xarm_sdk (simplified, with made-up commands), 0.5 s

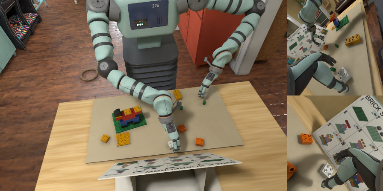R 577 36 832, 0 0 -100, 98 20 0, 68, tips 12 -1 104, 18 79 105, 3 80 105. L 302 263 833, 0 0 -100, -71 70 0, 68, tips 13 1 105, 18 -80 106, 3 -80 105. Base. Camera 965 -72 1594, -67 0 -75, 9 99 -8
right.set_servo_cartesian([576.5, 36.0, 831.7, -179.9, 0.1, 101.3])
right.set_gripper_position(717)
right.move_thumb(12.2, -1.3, 104.3)
right.move_index(17.8, 79.1, 105.2)
right.move_middle(3.2, 79.5, 105.1)
left.set_servo_cartesian([302.4, 262.7, 832.5, -179.8, 0.0, -134.5])
left.set_gripper_position(717)
left.move_thumb(12.6, 0.9, 104.9)
left.move_index(18.3, -79.8, 105.6)
left.move_middle(3.3, -79.7, 105.4)
base.move(0.0, 0.0, 0.0)

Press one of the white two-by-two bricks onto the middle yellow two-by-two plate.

right.set_servo_cartesian([576.2, 35.1, 806.9, -179.9, 0.1, 101.3])
right.set_gripper_position(291)
right.move_thumb(12.8, 19.4, 104.4)
right.move_index(17.7, 56.7, 105.3)
right.move_middle(3.3, 57.7, 105.2)
left.set_servo_cartesian([302.6, 262.9, 832.3, -179.8, 0.0, -134.5])
left.set_gripper_position(718)
left.move_thumb(12.7, 0.8, 104.9)
left.move_index(18.2, -80.0, 105.6)
left.move_middle(3.3, -79.4, 105.3)
base.move(0.1, -0.1, 0.0)
